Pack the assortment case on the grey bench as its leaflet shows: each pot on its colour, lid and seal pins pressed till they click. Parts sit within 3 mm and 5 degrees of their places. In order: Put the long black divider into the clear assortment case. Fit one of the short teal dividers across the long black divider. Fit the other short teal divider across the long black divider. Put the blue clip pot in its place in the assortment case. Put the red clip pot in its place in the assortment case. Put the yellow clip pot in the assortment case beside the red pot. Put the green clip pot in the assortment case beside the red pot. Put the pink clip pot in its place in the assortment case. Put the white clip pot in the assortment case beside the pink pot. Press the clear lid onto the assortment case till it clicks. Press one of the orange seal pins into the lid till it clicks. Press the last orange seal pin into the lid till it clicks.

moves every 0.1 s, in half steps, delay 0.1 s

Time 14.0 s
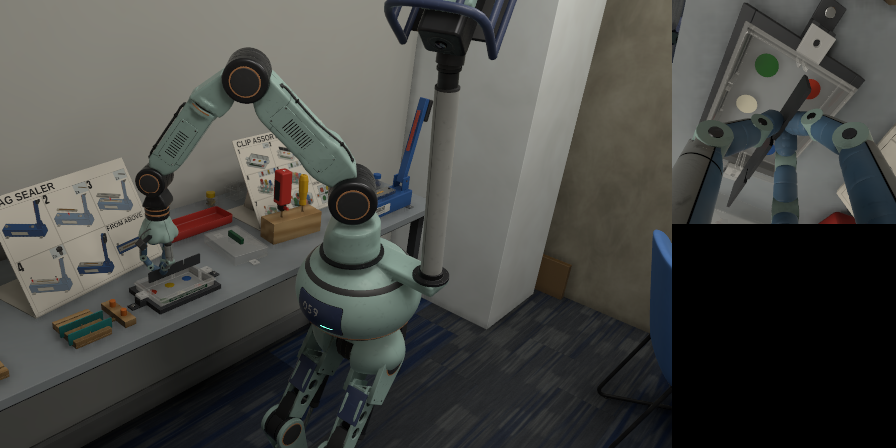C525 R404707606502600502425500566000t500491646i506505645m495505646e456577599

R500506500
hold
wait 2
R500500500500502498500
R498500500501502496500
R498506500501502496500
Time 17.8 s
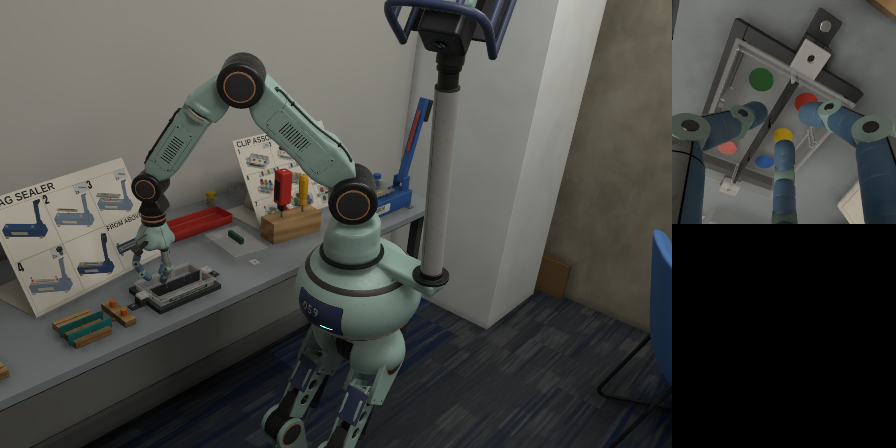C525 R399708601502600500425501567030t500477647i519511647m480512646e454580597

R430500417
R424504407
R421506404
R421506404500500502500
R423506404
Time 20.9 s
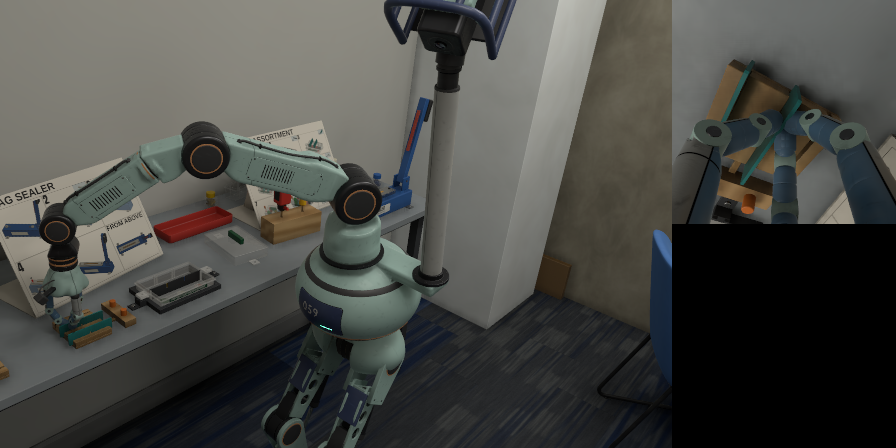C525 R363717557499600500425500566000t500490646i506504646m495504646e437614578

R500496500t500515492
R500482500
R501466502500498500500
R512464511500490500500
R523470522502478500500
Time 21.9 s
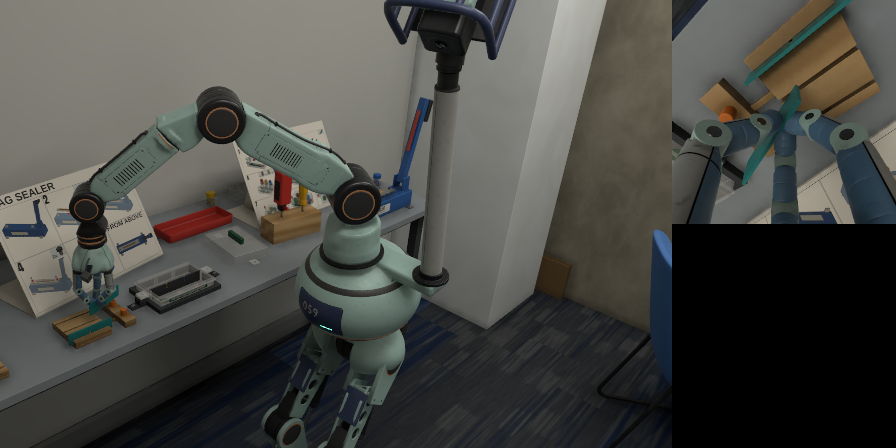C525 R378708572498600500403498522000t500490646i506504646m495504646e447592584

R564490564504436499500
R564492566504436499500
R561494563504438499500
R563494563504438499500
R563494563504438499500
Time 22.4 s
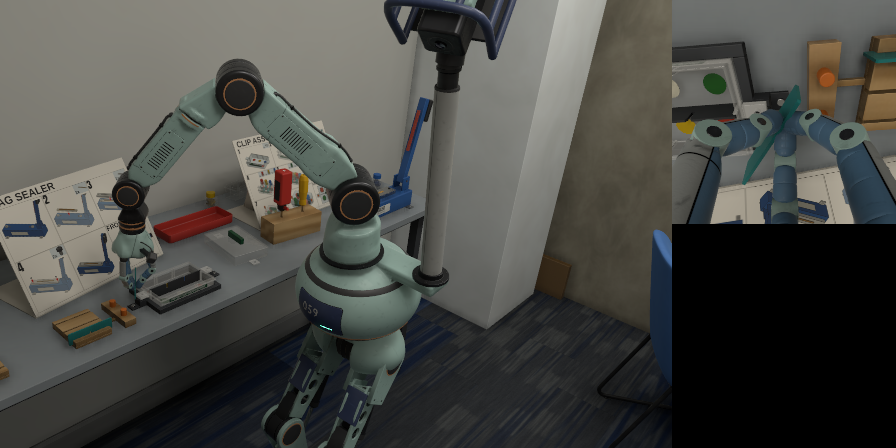C525 R395706589496600502407497464000t500490646i506504646m495504646e456579592

R561492563504440499500
R556494557504446499500
R546498547504456499500i483490487
R533502533502468499500
R518512517502482499500
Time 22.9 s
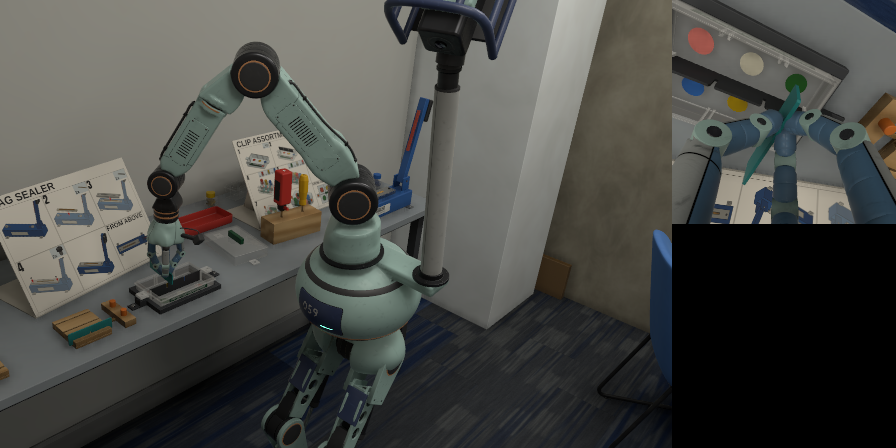C525 R409705603495600502433498426000t500490646i506504646m495504646e463572597

R507520506502494499500
R500514500
hold
hold
hold
R502502499504504501500
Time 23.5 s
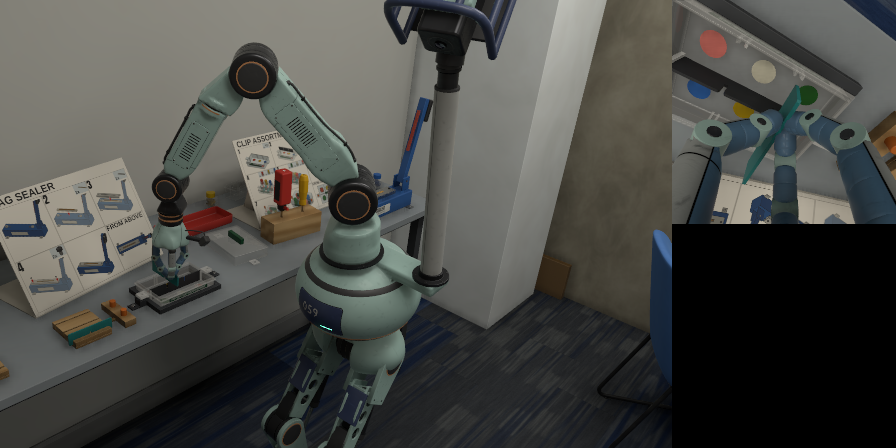C525 R410707604495600503435500424000t500491646i506504646m495504646e461573597

R503502495506506501500
R503506495
R500510498
R500512500
R500512500
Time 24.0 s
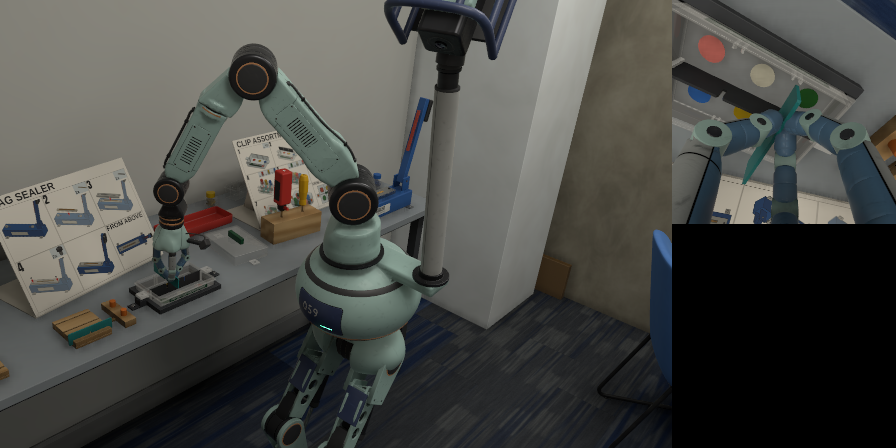C525 R410709603495600506433501426000t500491646i506504646m495504646e460574596

R502508499
R502504499
R502506499498500500500
R500508500497500497500
R498510501497500495500
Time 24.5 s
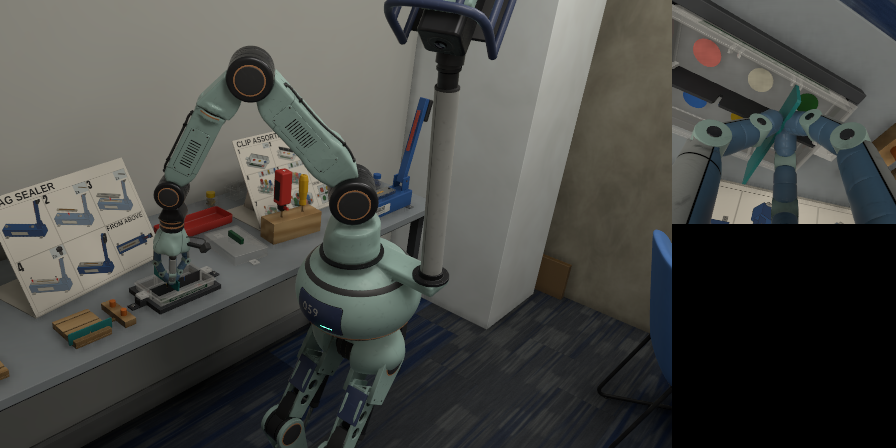C525 R411711603495600505433501426000t500491646i506504646m495504646e459575596

R498510501497500495500
R498510501497500497500
R500510502
R500510502499500498500
R500512500
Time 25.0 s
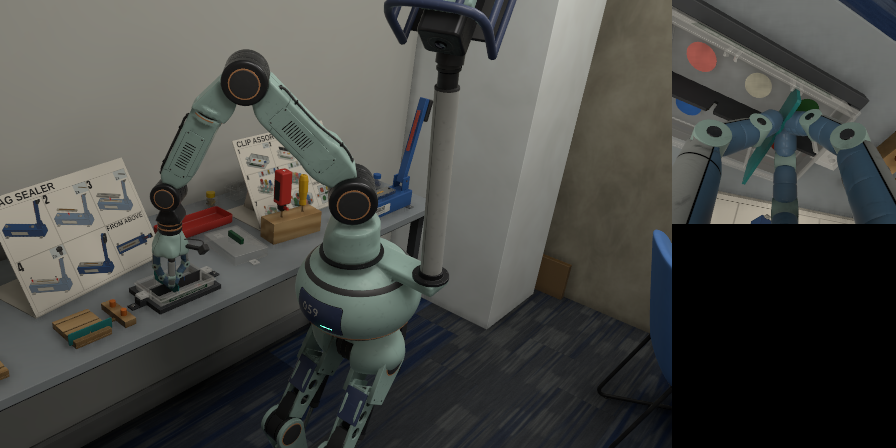C525 R410714603498600503433501426000t500491646i506504646m495504646e456577597

R500512500
R500510500
R500510500
R500512500
R500508500
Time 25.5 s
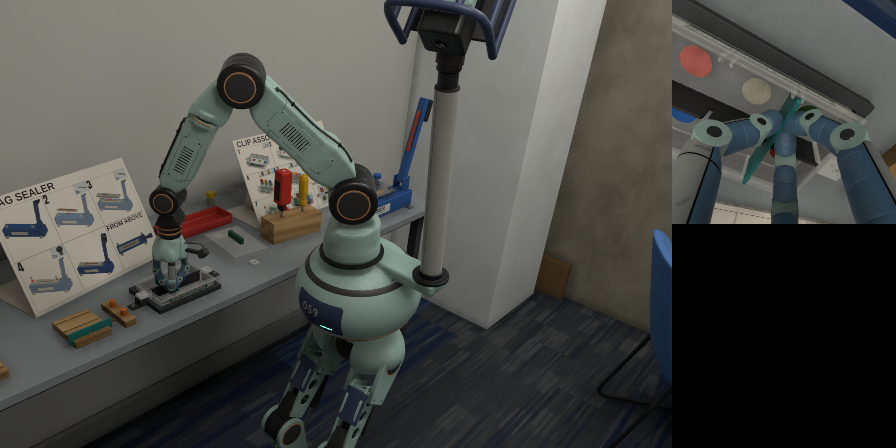C525 R410717603499600502433501426000t500491646i506504646m495504646e454580597

R500504500
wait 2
Rt500510495i488492492m513492492
R500502500t500503499i496498498m504497498
R500500500t500499500i501501500m499501500
R500494500t500497500i503502500m497502500
R500478500t500495499i505503499m494503499
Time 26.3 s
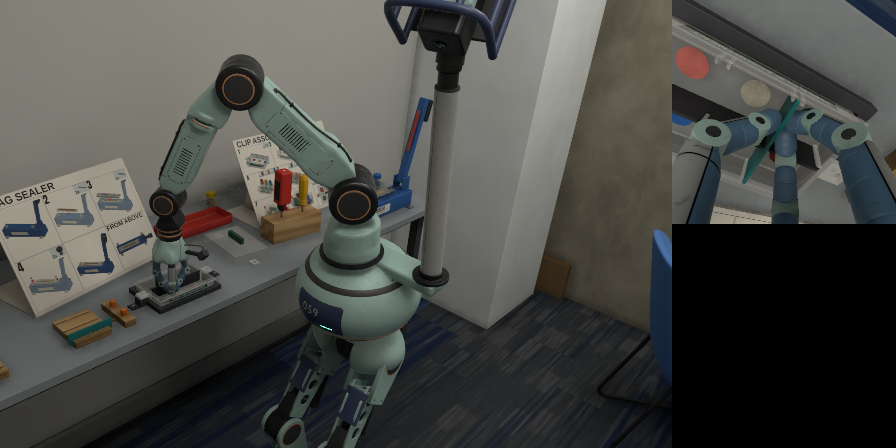C525 R410717603499600502433501426004t500488647i508506646m493506646e454580597

R500462500t500486499i511506500m488506500
R495460495500506502500t500490500i511505501m489505501
R489468485500512500500m492504501
R477478467500526500500
R465488452500540500500
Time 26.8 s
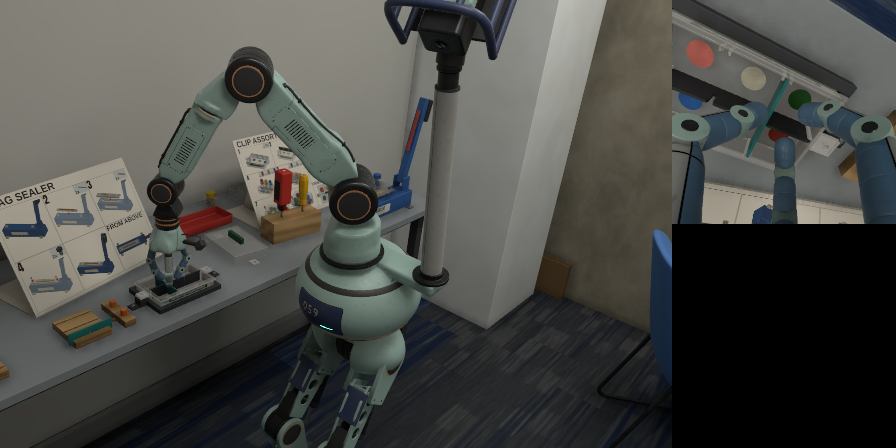C525 R408708600499600503425501434029t500477646i519511647m481512647e459575596

R454496437498552501500m499500500
R448502429498558501500
R444504426498562501500
R444504426498562501500
R444504426498562501500
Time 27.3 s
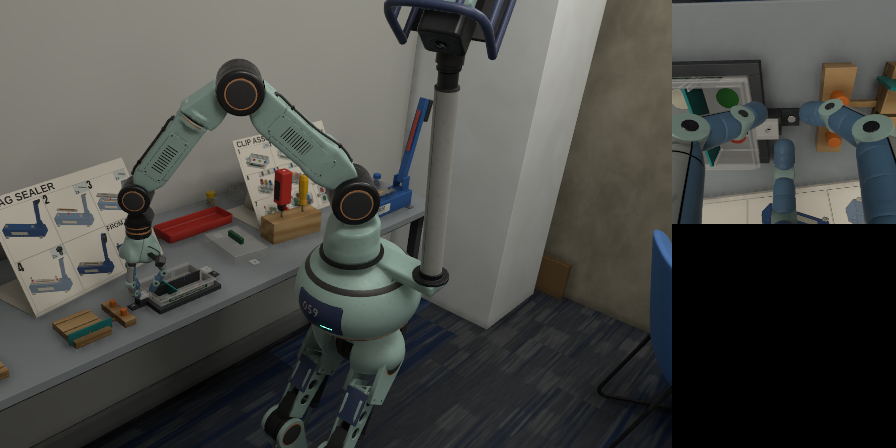C525 R394708581500600502402500481030t500477646i520511647m480512647e453583587

R445504424498562501500
R445504424498562501500
R444504426498562501500
R446504429498562501500
R449504432498558501500
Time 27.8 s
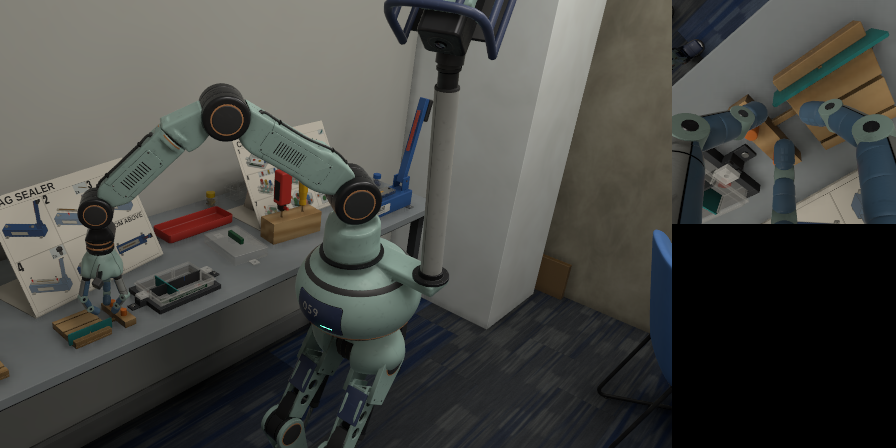C525 R380709562500600501406500534030t500477646i520511647m480512647e448593580

R457506442498548501500
R466506454498538501500
R480510472498524501500
R491514487500512502500
hold
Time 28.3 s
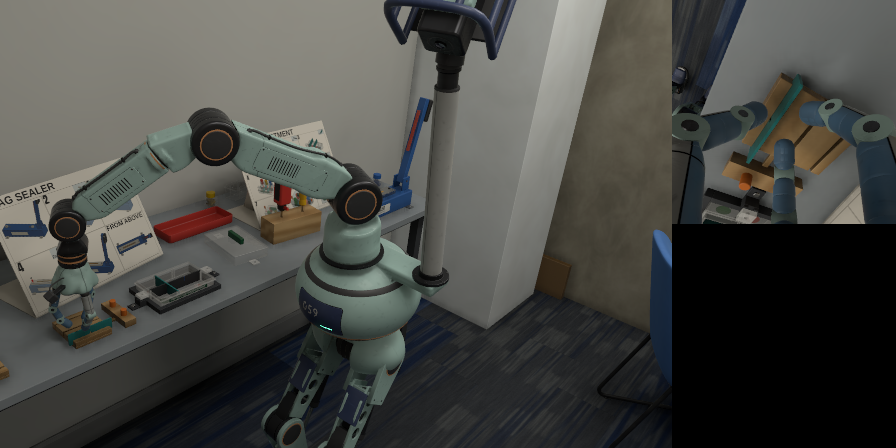C525 R371712550500600500424500566030t500477646i520511647m480512647e442605574

R498502500
hold
hold
R501512502t500505500i495497500m504497500
R501524504500502498500
R500526502t500505500i495497500m505497500
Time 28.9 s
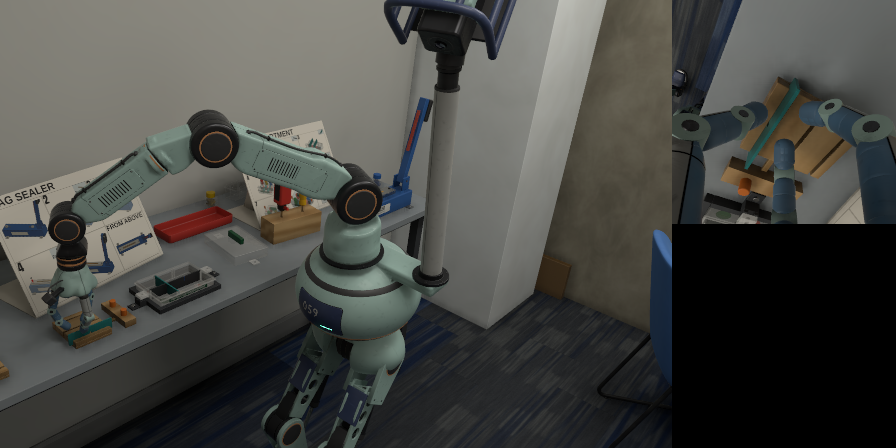C525 R371714550500600500425500566025t500479646i518510647m482510647e442607574

R498520501t500505500i495497500m505497500
R500510500t500505500i495497500m505497500
Rt500505500i495497499m505497499
R500500500t500505500i494497499m505497499
Rt500505500i495497500m505497500
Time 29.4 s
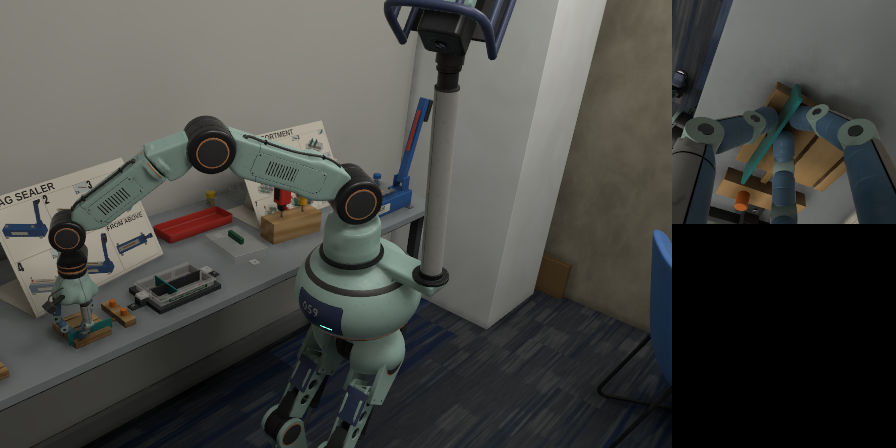C525 R371717550500600500425500566009t500487646i510506647m489506647e441609574

Rt500503500i496498500
Rt500499500i501500500m504497500
Rt500502499i498498499m502498499
Rt500509496i491494495m508495495
Rt500514493i483490489m515491489
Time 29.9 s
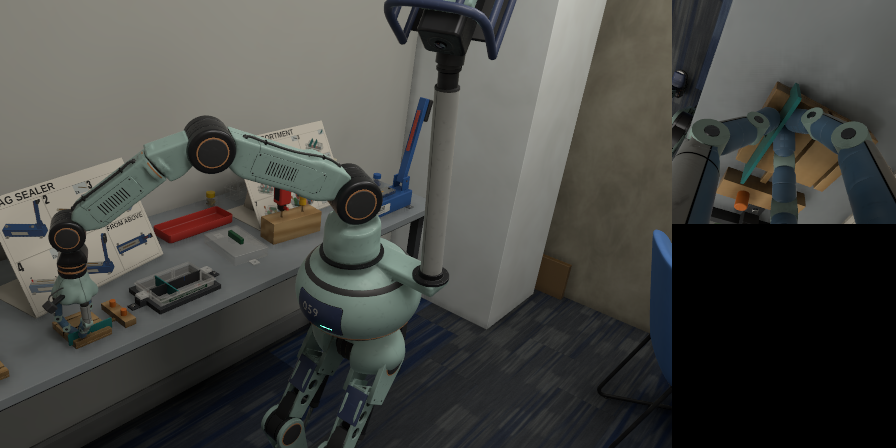C525 R371717550500600500425500566004t500488647i508505647m493505647e441609574

Rt500516491i481488486m519489486
Rm518489487
hold
R500496500t500515492
R500480500
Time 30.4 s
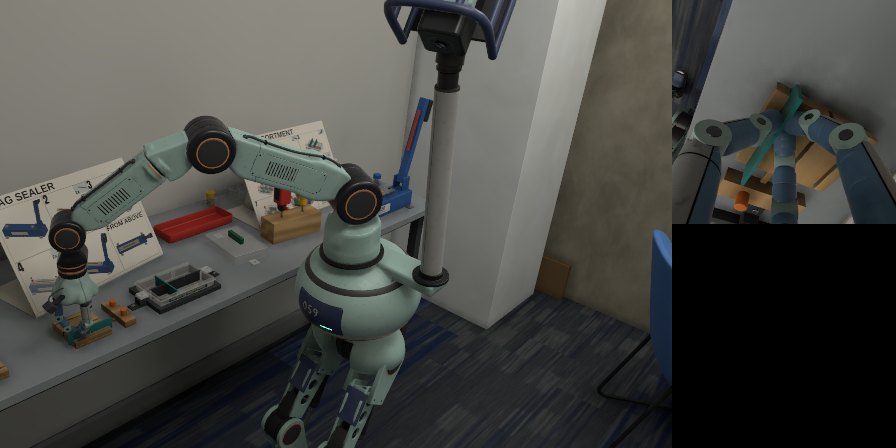C525 R371717550500600500425500566000t500490646i505504646m494504646e441609574

R501466502500498500500
R511464513500490500500
R522472528500480500500
R535480548500464500500
R551486566502450500500
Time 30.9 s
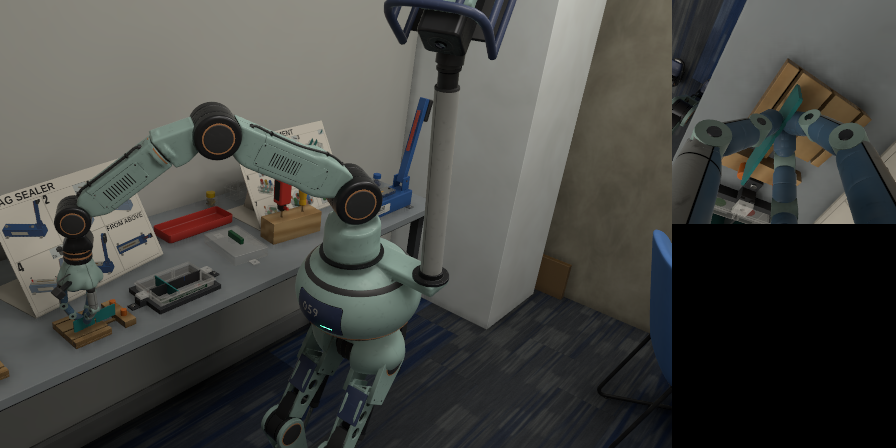C525 R376709556500600500415500553000t500490646i505504646m494504646e445598577

R561488579502444500500
R567490587502440500500
R568492589502438500500
R567492587502438499500
R568492589504436499500
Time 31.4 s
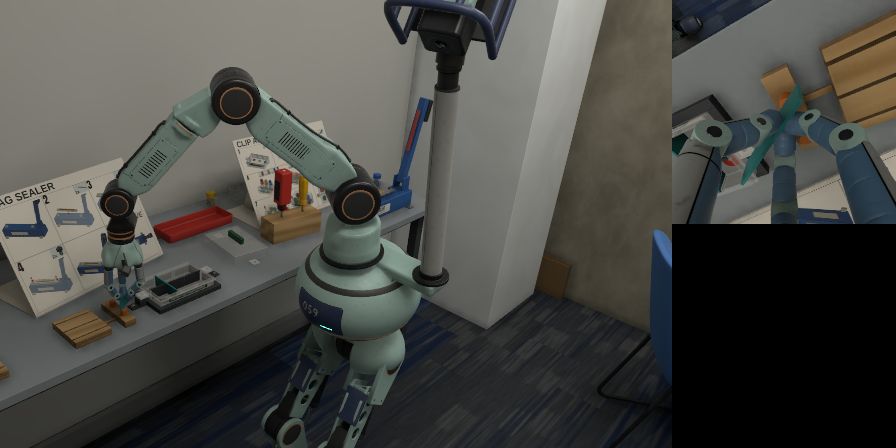C525 R393707580498600501400498500000t500490646i505504646m494504646e454582587

R568494589504436499500
R568494589504436499500
R567494587504438499500
R563494584504440499500
R561494579504444499500
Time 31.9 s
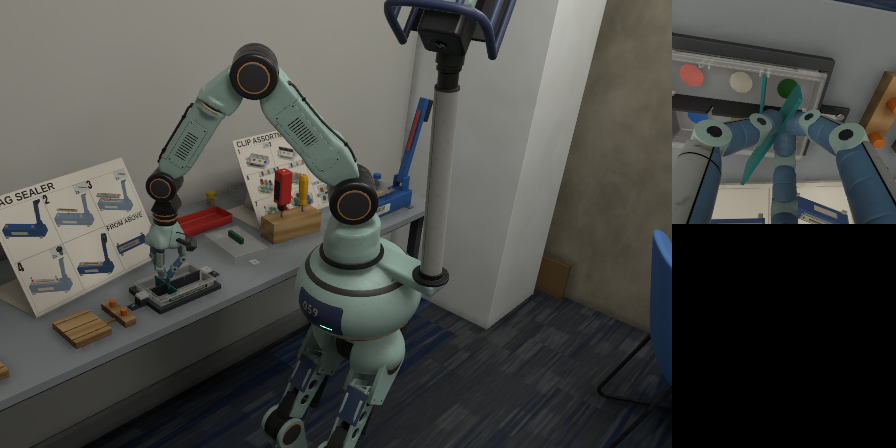C525 R411705604496600502417498444000t500490646i505504646m494504646e463571598

R548496564504456499500
R534502544504468499500
R519512523502482499500
R506520510
R500514502
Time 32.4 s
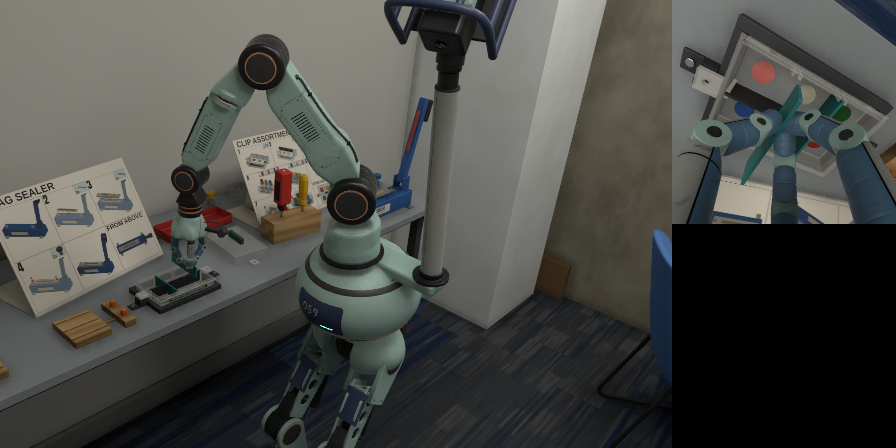C525 R419707614496600503434499425000t500490646i505504646m494504646e465569602

R500506500
hold
hold
hold
R497500497502500499500
R497502497505500497500i483488487
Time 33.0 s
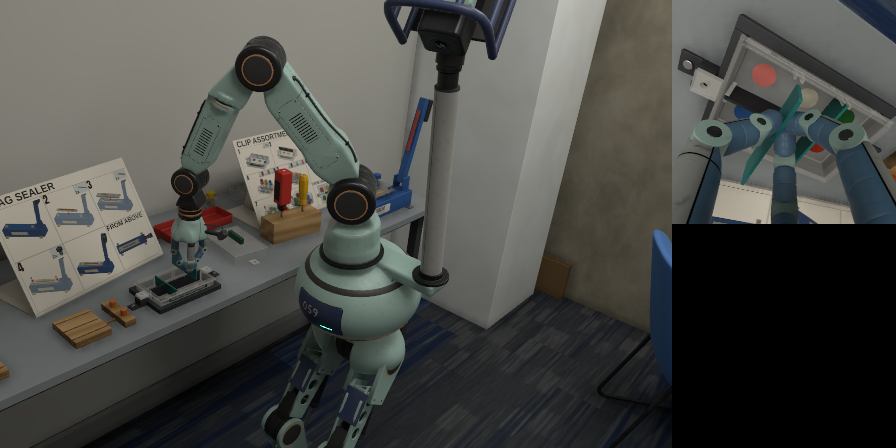C525 R419708614496600504434501425000t500490646i505504646m494504646e464570602

R497506497
R498510500
R500512500
R502512500
R502508499
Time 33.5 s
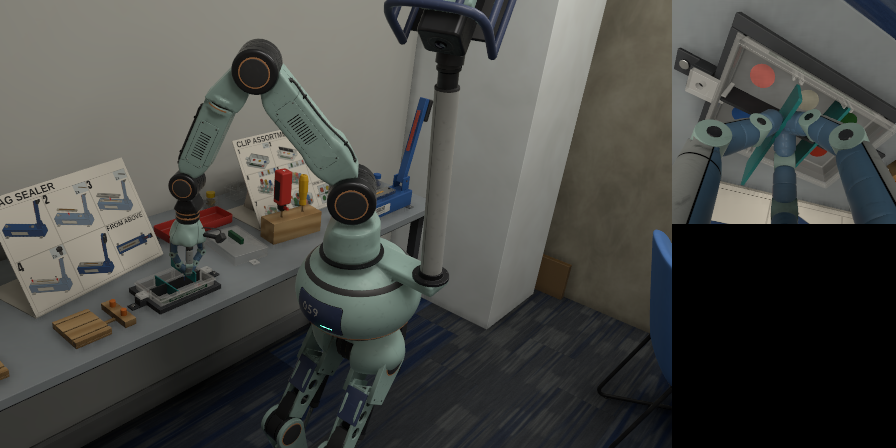C525 R419710614497600505434502425000t500490646i506504646m494504646e462572602

R503504497
R502504499
R500508500497500497500
R498510501495500495500
R498510501497500495500
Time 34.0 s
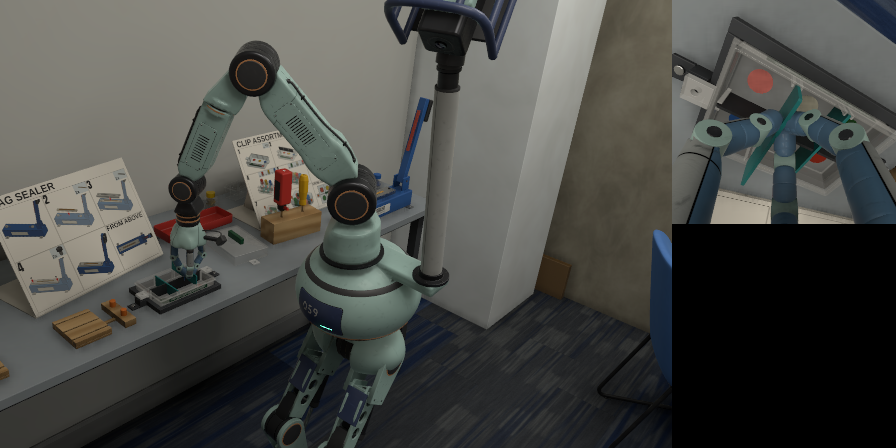C525 R419712613499600503434502425000t500490646i506504646m494504646e460573602

R500510502497500497500
R500510502
R500512502
R500512500500500498500
R500512500
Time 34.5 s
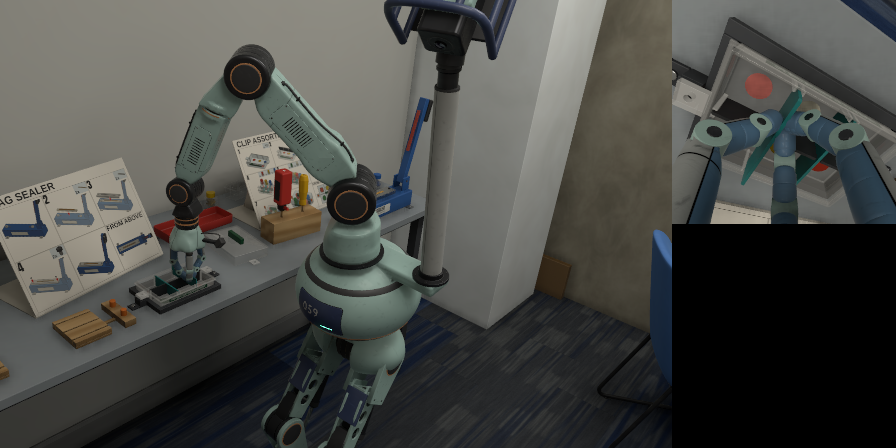C525 R419715614501600502434503425000t500490646i506504646m494504646e457576603

R500510500
R500510500
R500510500
R500508500
R500504500i484487487
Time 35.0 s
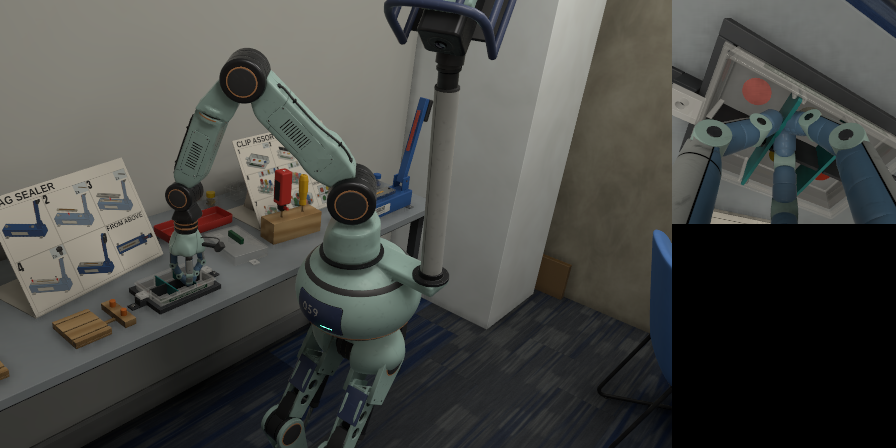C525 R419718614502600502434503425000t500490646i506504646m494504646e455577603

hold
hold
R500502500t500511494i488491492m512492492
Rt500503499i496497498m504498498
R500500500t500499500i501501500m499501500
R500494500t500497500i503502500m497502500
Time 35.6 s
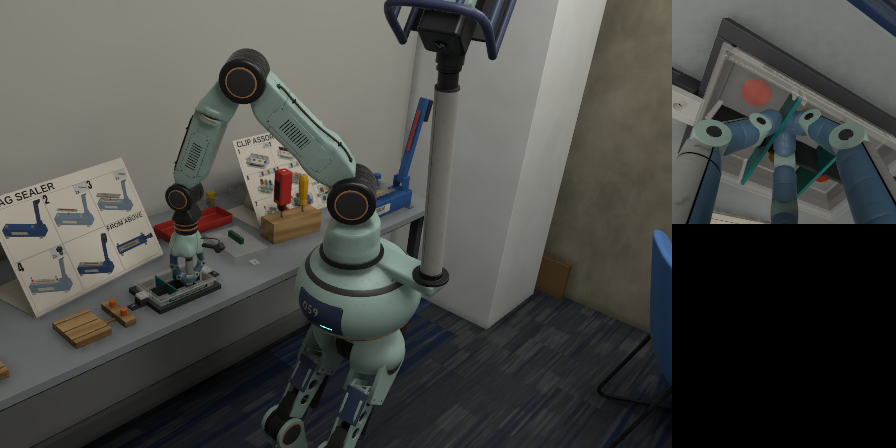C525 R419718614501600502434503425001t500489647i506504647m494504646e455577603

R500476500t500495499i505503499m494503499
R501460502t500482499i516508500m484508500
R510454509t500481500i519510501m481510501
R521458522500504500500i515508501m485508501
R542468546500510500500t500495500
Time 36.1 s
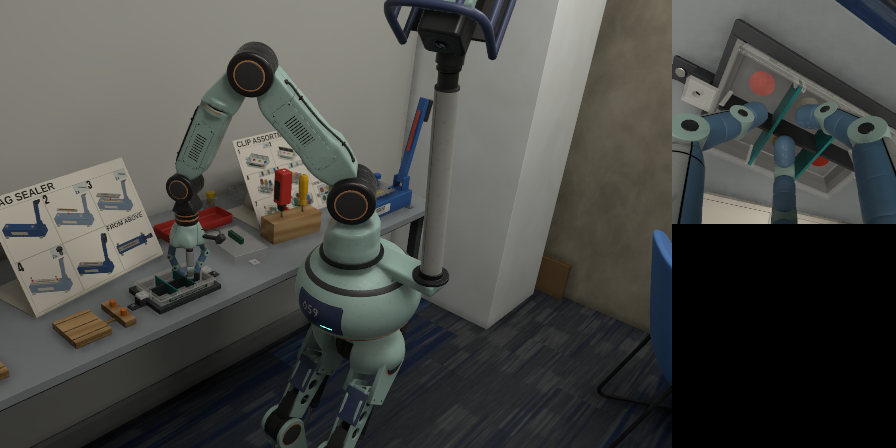C525 R421709615501600502434503425038t500470646i522513647m478513647e463571604

R563476569500512500500
R576478585500514500500
R581478588500516500500
R585478589500518500500
R585478589500518498500
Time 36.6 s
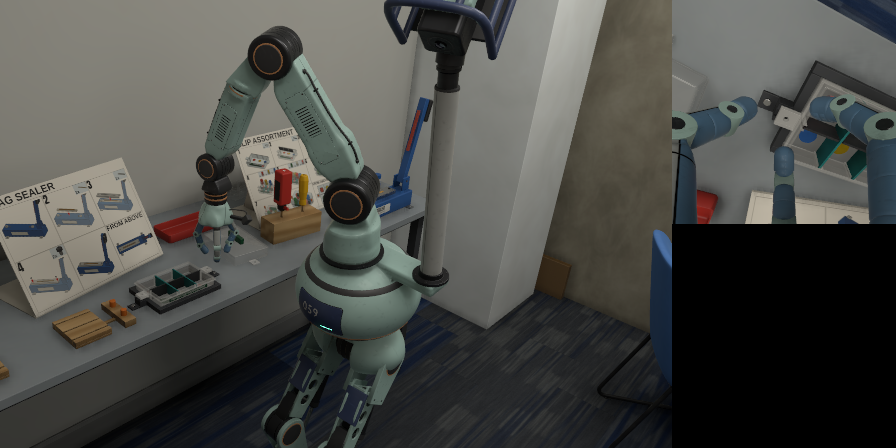C525 R439702635500600501425501434047t500468646i527516647m473516647e475563614

R586478592502518499500
R587478590502518499500
R589478588502520499500
R590480584502522499500
R595484582500526498500
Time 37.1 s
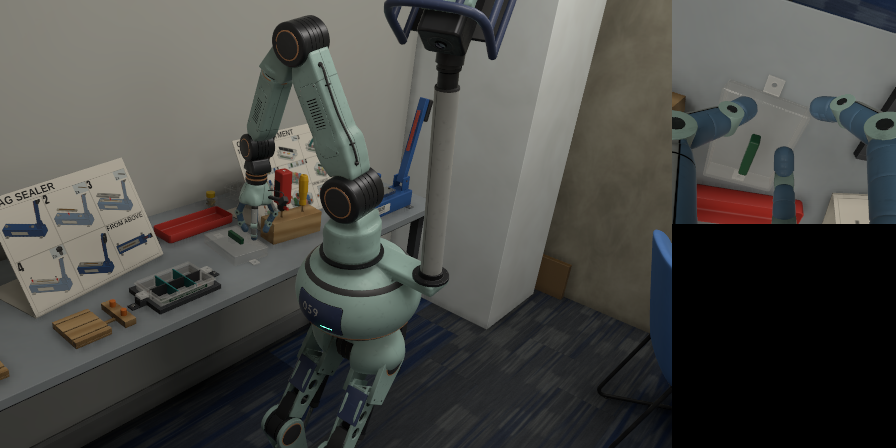C525 R462696660500600501414501449047t500468646i527516647m473516647e488558624

R600488577500530498500
R606492572502536499500
R606496564502540499500
R601498556500542498500
R591500550500540498500
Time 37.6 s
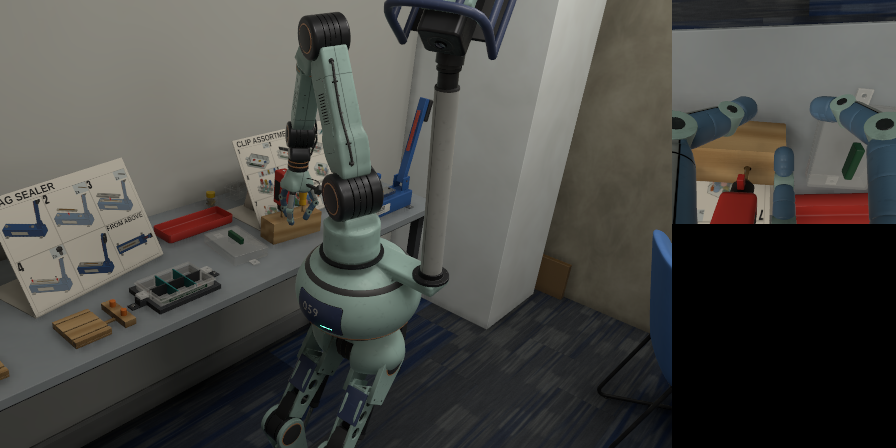C525 R490694679499600501402499478047t500468646i527516647m473516647e500557635

R569500538501530496500
R545500526501520496500
R522500512
R507502504502504499500
hold
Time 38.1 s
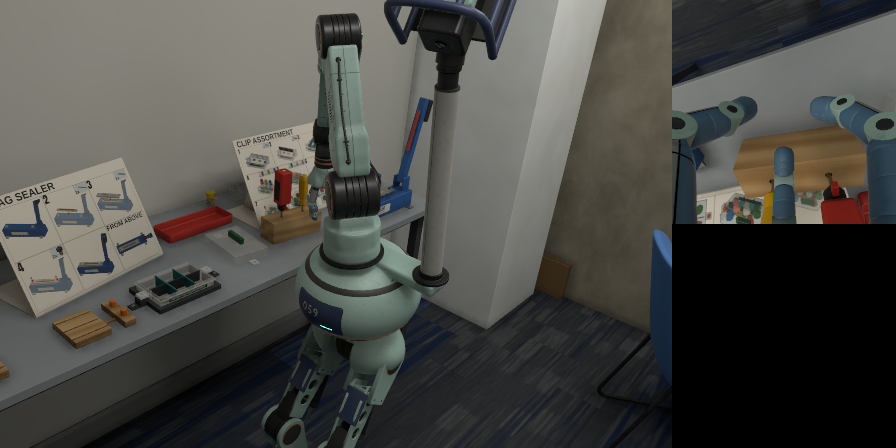C525 R503693686500600501400500498047t500468646i527516647m473516647e505558639

hold
B499500500
B493500500
B482499500
B469497499
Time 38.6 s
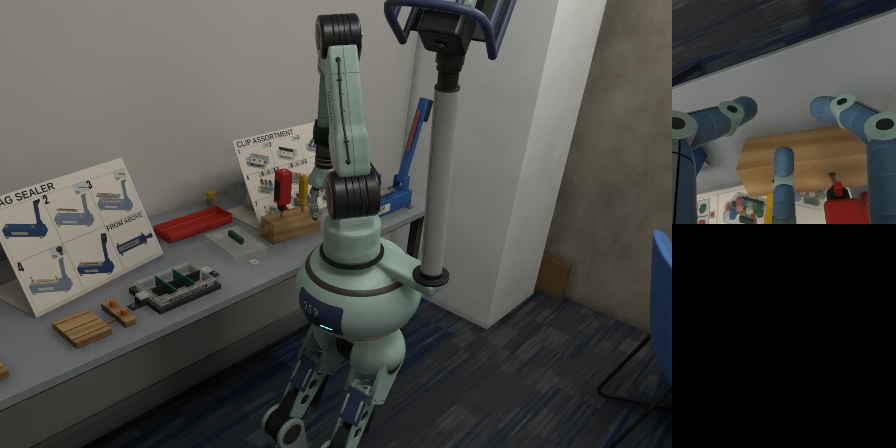C525 R504694686501600502400501499047t500468646i527516647m473516647e506558640

B457496498
B447496498
B441495499
B438495499
B438495498
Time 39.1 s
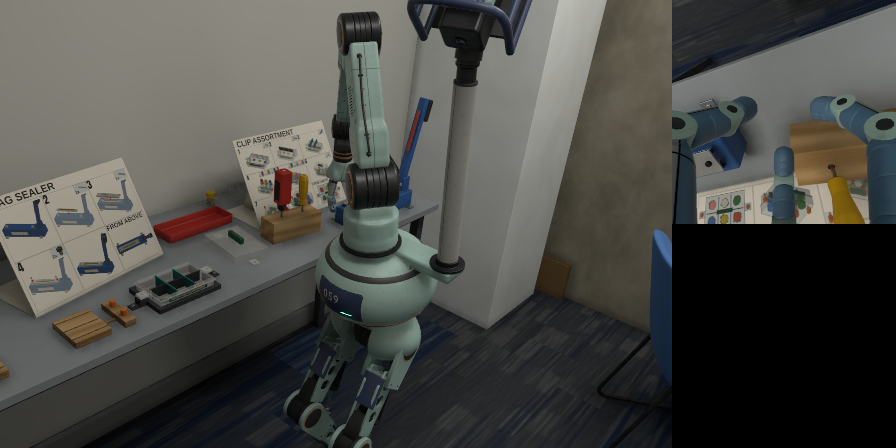C525 R521694709501600502400501500047t500468646i527516647m473516647e524558665

B441495498
B446496498
B455497499
B465497499
B477498499
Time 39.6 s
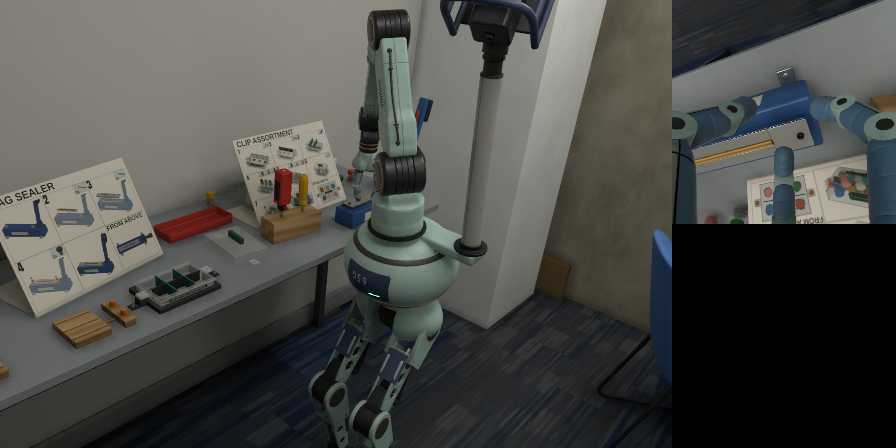C525 R539694733500600501400500500047t500468646i527516647m473516647e541558687

B489499500
hold
hold
hold
hold
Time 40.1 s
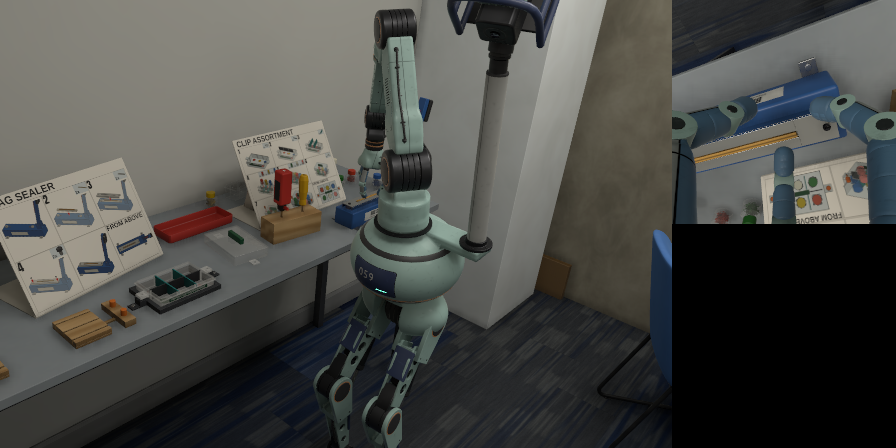C525 R541694736501600501400501500047t500468646i527516647m473516647e542558689

hold
hold
hold
R503502521500506500500
R504502549500512500500
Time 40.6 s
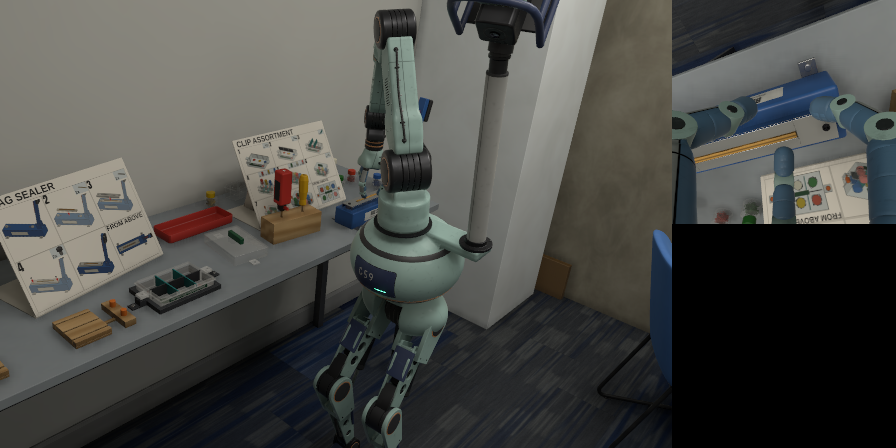C525 R541694737501600501400501501047t500468646i527516647m473516647e543558691

R507504578500520500500
R510506599500524500500
R512506616500528500500
R512506625502530500500
R513508623502530500500
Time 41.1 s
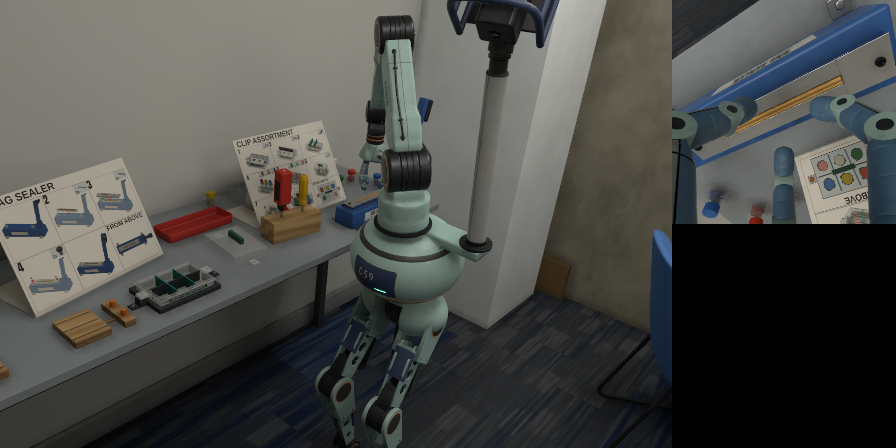C525 R544695762501600500402501522047t500468646i527516647m473516647e544567708

R513510623502530500500
R514512625502530500500
R516516626502528500500
R519520622502526500500
R521524621502526500500
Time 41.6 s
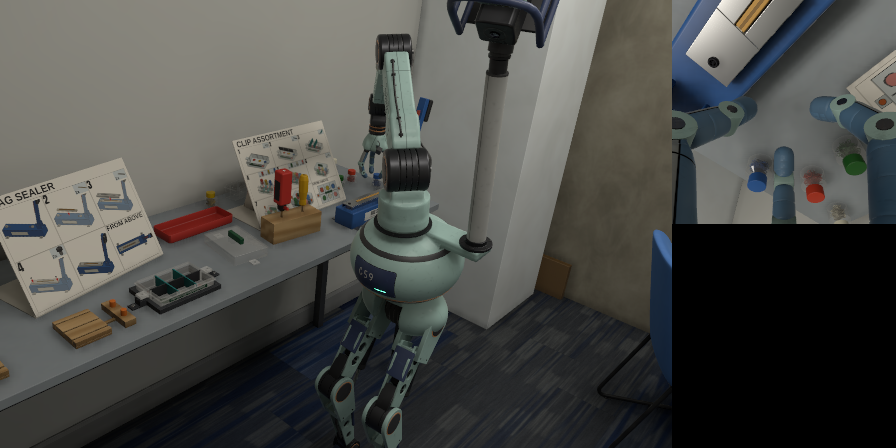C525 R548698796501600500412501548047t500468646i527516647m473516647e548585729

R524526619502524500500
R525528614502520500500
R523528598502516500500
R518524575502512500500
R513522547502508500500
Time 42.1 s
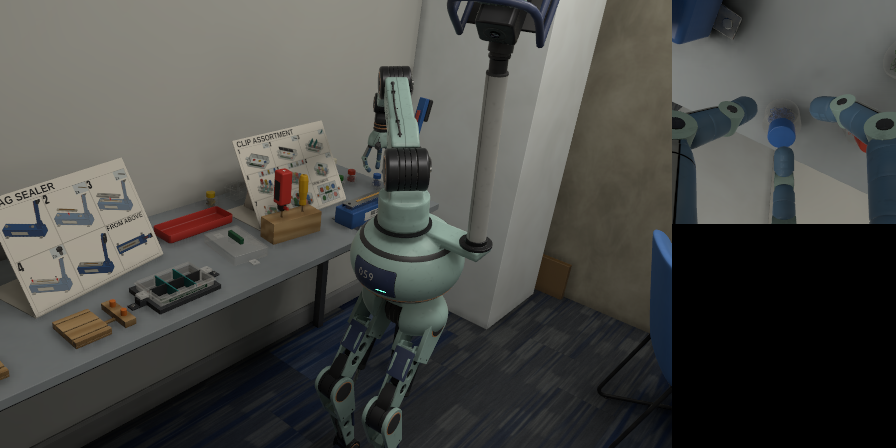C525 R554705825500600499423501564047t500468646i527516647m473516647e553613746

R505520522
R500512508
R499504504502500500500
hold
hold
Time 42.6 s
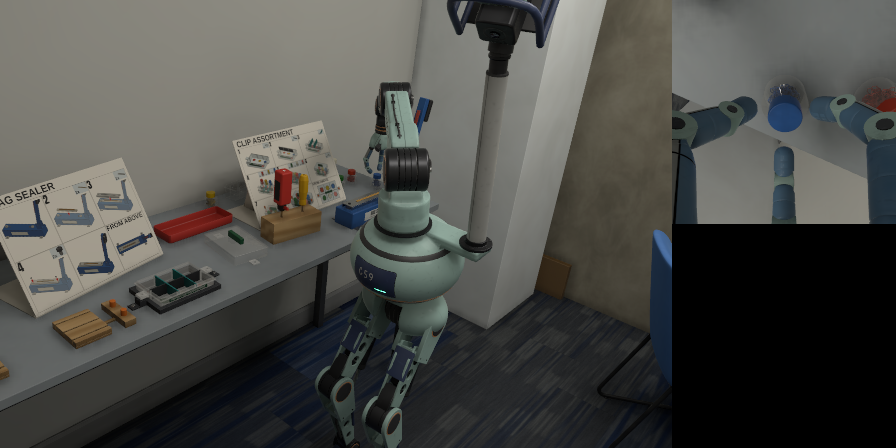C525 R555708830500600500425500566048t500468646i527516647m473516647e554618748

R500510500t500505500i495497500m505497500
R498522500502502500500
R498524500i495497500m505497500
R500518502t500504500i495497499m505497499
R500510500t500504501i495497500m505497500
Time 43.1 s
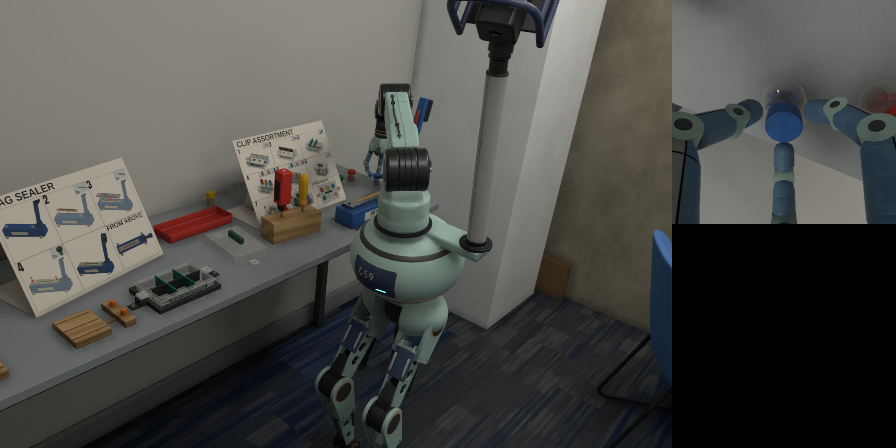C525 R555713830500600501425499567035t500474646i521512647m478513647e554620748

R500504500t500504500i495497500m504497500
Rt500505500i496497500m504498500
Rt500506500i499499500m502499500
Rt500506497i492496496m508496496
Rt500511494i484491491m515491491
